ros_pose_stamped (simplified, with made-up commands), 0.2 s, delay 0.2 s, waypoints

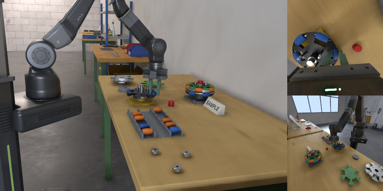R 444 -329 56, 0 0 -100, 35 -94 0, 26. Base. Camera -584 -1010 388, 78 56 -27, 59 -80 3
pose: {position: {x: 0.4444, y: -0.3286, z: 0.0556}, orientation: {x: -0.984, y: -0.178, z: 0.002, w: 0.001}}
gripper: {position: 0.0257}
base: {forward: 0.0000, left: 0.0000, turn_left: 0.000}

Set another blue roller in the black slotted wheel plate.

pose: {position: {x: 0.4444, y: -0.3286, z: 0.0756}, orientation: {x: -0.985, y: -0.172, z: 0.000, w: -0.001}}
gripper: {position: 0.0337}
base: {forward: -0.0001, left: -0.0007, turn_left: 0.000}
